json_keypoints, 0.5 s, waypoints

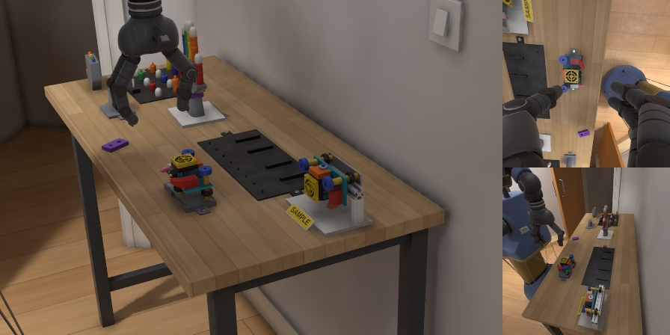R 558 -186 204, 0 0 -100, -97 -22 0, 82, tips 0 -53 177, 15 52 178, -15 52 178. Base. Camera 449 -1667 759, 17 89 -42, 98 -21 -5
{"arm": {"points": [557.4, -186.5, 324.3, 607.7, -174.5, 204.5, 507.9, -197.4, 204.1], "thumb": [0.0, -53.2, 176.9], "index": [15.2, 51.6, 178.0], "middle": [-15.2, 51.7, 177.9]}, "base": [0.0, 0.0, 0.000]}

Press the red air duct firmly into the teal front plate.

{"done": true}
